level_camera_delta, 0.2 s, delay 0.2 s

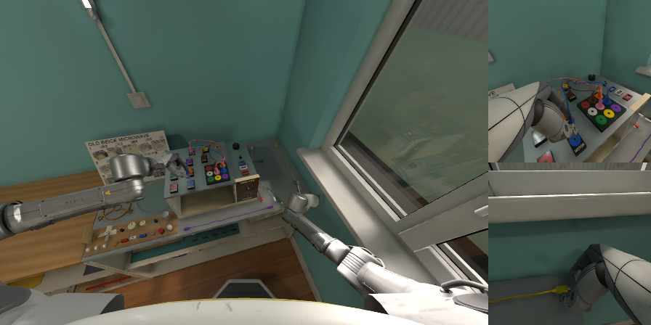R 367 843 475, 9 82 57, 99 0 -15, 16, tips 15 27 134, 17 73 136, 6 47 80, -11 44 71. L -244 552 423, 45 89 2, 0 2 -100, 1, tips 16 -37 135, 18 -61 137, 7 -48 69, -11 -46 61. Base. Head 0 49. Camera 1636, 0 75 66, 100 0 0

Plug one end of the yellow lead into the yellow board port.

R501517507500501501501t500500500i500500500m500500500r500500500 L500536496500500500499t501494499i500506498m500501505r500502505 B500500500 E499500
